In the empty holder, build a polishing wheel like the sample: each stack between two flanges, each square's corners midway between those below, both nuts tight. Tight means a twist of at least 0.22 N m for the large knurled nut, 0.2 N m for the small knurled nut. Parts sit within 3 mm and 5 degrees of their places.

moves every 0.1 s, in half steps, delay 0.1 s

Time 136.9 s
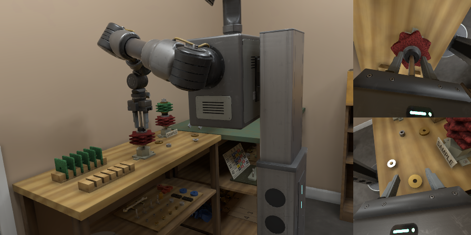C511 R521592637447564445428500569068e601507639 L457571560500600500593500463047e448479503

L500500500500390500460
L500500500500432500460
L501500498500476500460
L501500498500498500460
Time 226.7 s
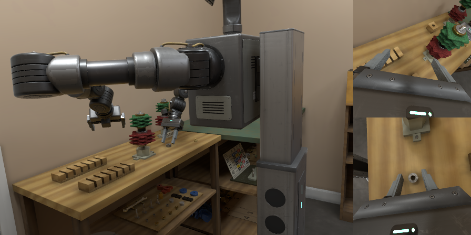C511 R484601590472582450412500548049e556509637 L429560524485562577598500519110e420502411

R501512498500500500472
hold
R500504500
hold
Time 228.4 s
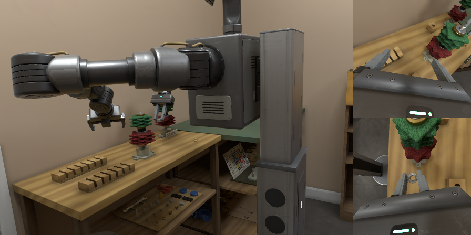C511 R473561579481583447406500534026e546485632 L429560524485562577598500519110e420502411

R447404440500468500500
R444412439499468502500
R442428433497468501500
R444448432497468501500
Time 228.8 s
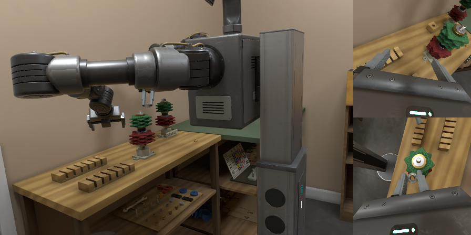C511 R463544567492583444401500513026e534475623 L429560524485562577598500519110e420502411

R462486451498478499500
R482520475498490499500
R497530492
R502522501
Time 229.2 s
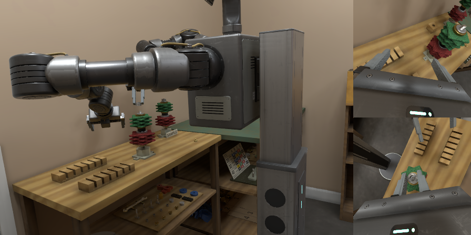C511 R456544558501582443400501499026e520473611 L428560524485562577598500519110e420502411

R504512502
R501506498
hold
hold
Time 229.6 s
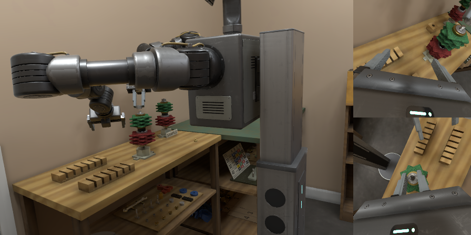C511 R456545558501582443400500499026e520474612 L429560524485562577598500519110e420502411

hold
hold
R502500501
R502504501
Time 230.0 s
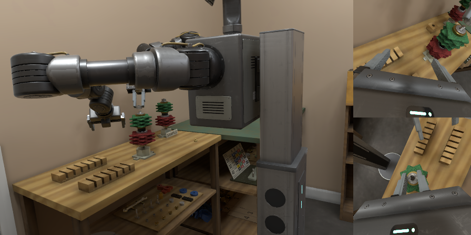C511 R456545558500582442400500499026e520474612 L429560524485562577598500519110e420502411

R504510500
R504512500
R502512501
R502510501
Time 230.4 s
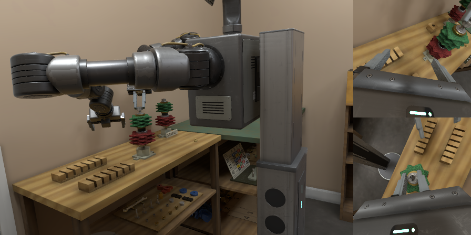C511 R457548558501582442400500499026e520476613 L429560524485562577598500519110e420502411

R500508500
R500506500500500500523
R500504500
hold
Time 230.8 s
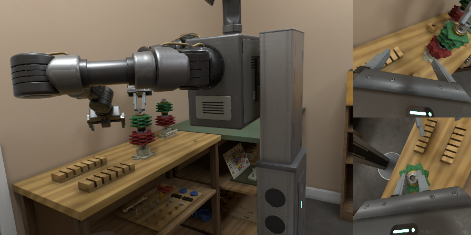C511 R457549558501582442400500499028e520477613 L429560524485562577598500519110e420502411

hold
hold
hold
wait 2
R502486501
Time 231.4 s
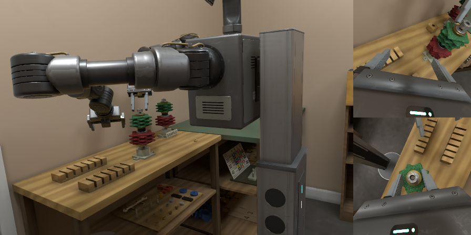C511 R457549558501582442400500499049e520477613 L429560524485562577598500519110e420502411

R502474501504498502495
R502472501514488508500
R499480502525476513500
R498486504534468517500
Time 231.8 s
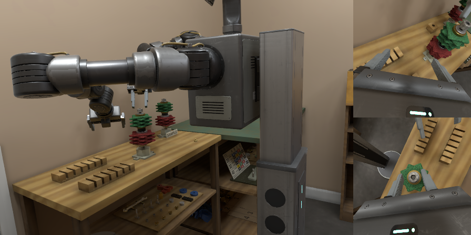C511 R457545558501586448400496493044e520469609 L429560524485562577598500519110e420502411

R498490504540464517500
R501494503544460515500
R501498503543460512500
R501502503540462508500
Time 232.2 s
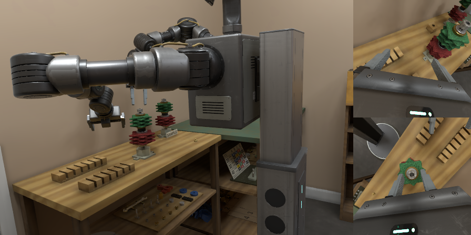C511 R457543559500596472406491468044e517459598 L429560524485562577598500519110e420502411

R500506504533468503500
R500506504523476501500
R498506504514486502500
R501508503508494501500
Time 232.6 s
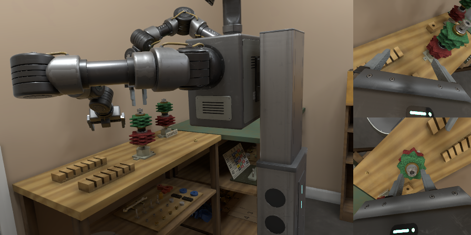C511 R457544560500600498417499444044e513451584 L428560524485562577598500519110e420502411

R502510501
hold
hold
hold
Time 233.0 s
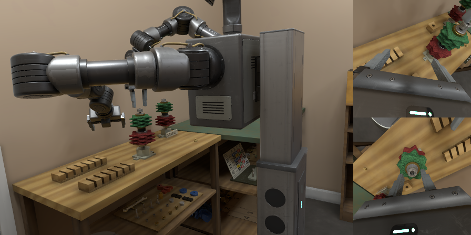C511 R457546560500600500418500442044e512451583 L429560524485562577598500519110e420502411

R501514498
R501528498500498500492
R501526498
R498514499500500500477
